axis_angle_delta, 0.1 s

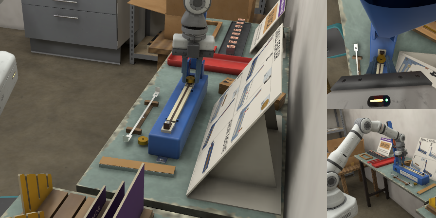R 704 -78 84, -1 0 -100, 99 -15 -1, 25. Base. Camera 506 -1198 592, 10 88 -47, 100 -9 4

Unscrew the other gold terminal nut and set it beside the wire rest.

position: 0.3 0.0 0.1; rotation: 0.02 0.00 1.00 31.4; gripper: 2.0
base: 0.0 0.0 0.0
